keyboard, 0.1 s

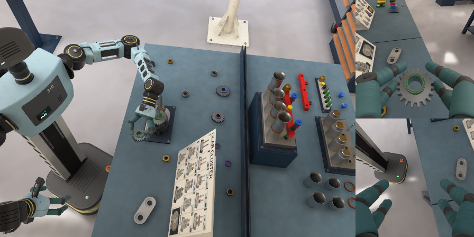R -401 948 287, 16 86 48, 95 0 -32, 79, tips 19 -48 131, 19 48 131, -19 48 131, -19 -48 131. L -138 1029 595, -29 50 -82, -94 0 33, 27, tips 18 24 129, 19 -19 129, -19 -36 131, -19 38 131. Base. Camera 2113, 3 83 55, 100 -3 0

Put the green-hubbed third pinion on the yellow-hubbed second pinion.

L> d9 r6 w27 e1
